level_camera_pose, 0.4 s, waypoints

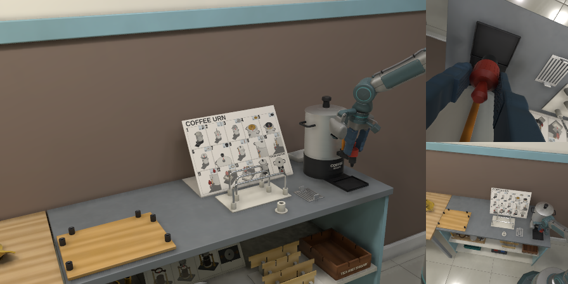R 485 582 1507, -12 97 22, -88 0 -48, 37. Base. Camera 1550, -1 33 94, 100 4 0
R621646627488597522412500452037 B500500500

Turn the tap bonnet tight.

R621645630506597525402500522001
